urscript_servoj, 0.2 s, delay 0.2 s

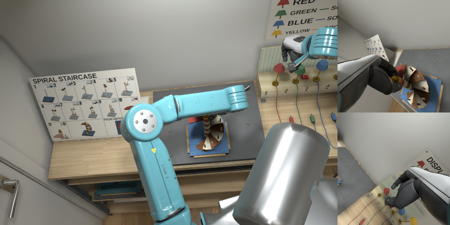R joints 139 51 -105 115 86 -78 64, 500 -212 1142, 0 0 -100, 100 0 0, 16, tips 15 25 124, 15 69 125, 7 44 74. L joints 125 9 -112 104 86 -95 135, 480 69 1007, -1 1 -100, -70 -72 0, 18, tips 15 -30 124, 24 -63 125, 6 -62 125. Torso joints 270. Base. Camera -28 191 1953, 51 0 -86, -24 -96 -14
servoj([2.4311, 0.8944, -1.8387, 2.0052, 1.5071, -1.3532, 1.1180]) # right
rq_move(212) # right
set_thumb([0.015, 0.025, 0.124]) # right
set_index([0.015, 0.069, 0.125]) # right
set_middle([0.007, 0.044, 0.074]) # right
servoj([2.1874, 0.1651, -1.9476, 1.8220, 1.5024, -1.6590, 2.3571]) # left
rq_move(208) # left
set_thumb([0.015, -0.030, 0.124]) # left
set_index([0.024, -0.063, 0.125]) # left
set_middle([0.006, -0.062, 0.125]) # left
set_torso([0.270])
set_base([0.000, 0.000, 0.0000])

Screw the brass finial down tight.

servoj([2.4295, 0.8949, -1.8398, 2.0052, 1.5059, -1.3517, 1.1177]) # right
rq_move(213) # right
set_thumb([0.016, 0.025, 0.124]) # right
set_index([0.015, 0.068, 0.125]) # right
set_middle([0.007, 0.043, 0.074]) # right
servoj([2.2046, 0.3747, -1.9547, 2.0537, 1.2448, -1.3681, 1.8956]) # left
rq_move(251) # left
set_thumb([0.016, -0.039, 0.122]) # left
set_index([0.023, -0.060, 0.124]) # left
set_middle([0.006, -0.057, 0.123]) # left
set_base([0.000, 0.000, -0.0001])
